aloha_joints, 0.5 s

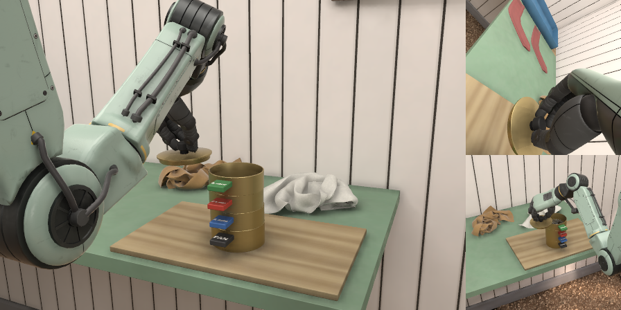R joints 3 5 120 32 -88 -73, 577 83 210, 46 -8 -89, 32 94 8, 17, tips 19 38 148, 27 76 151, 5 72 149, -16 69 145. Torso joints 748. Camera -140 -343 397, 88 40 -25, 41 -91 -2
[0.054, 0.095, 2.101, 0.562, -1.532, -1.266, 0.15, 0.019, 0.038, 0.148, 0.027, 0.076, 0.151, 0.005, 0.072, 0.149, -0.016, 0.069, 0.145, 0.748]

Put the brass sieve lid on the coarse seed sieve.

[0.250, 0.179, 1.982, 0.672, -1.599, -1.417, 0.02, 0.023, 0.049, 0.145, 0.027, 0.065, 0.148, 0.005, 0.072, 0.149, -0.016, 0.069, 0.145, 0.748]
